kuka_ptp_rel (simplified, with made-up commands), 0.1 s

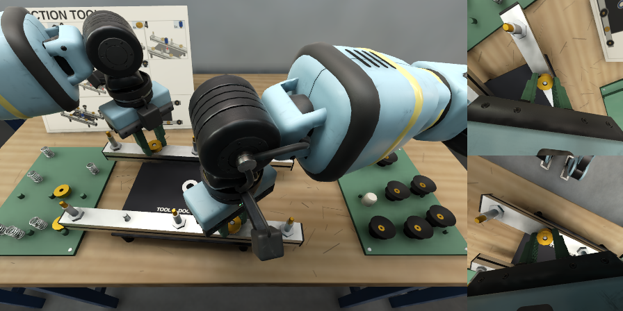R joints 121 14 -85 119 -86 93 -111, 345 2 941, 0 0 -100, -60 80 0, 27. L joints 121 37 -87 100 92 -94 111, 519 170 940, 0 0 -100, 75 -67 0, 27. Torso joints 384. Base. Head 0 50. Camera 200 0 1282, 65 0 -76, 0 -100 0

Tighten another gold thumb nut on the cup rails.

R: PTP_REL {A1 0.12, A2 0.30, A3 -0.10, A4 0.29, A5 -0.09, A6 -0.48, A7 11.31}
R: GRIP(0.0)
L: PTP_REL {A1 -0.37, A2 -0.06, A3 0.50, A4 -0.04, A5 -0.24, A6 -0.30, A7 -11.54}
L: GRIP(0.0)
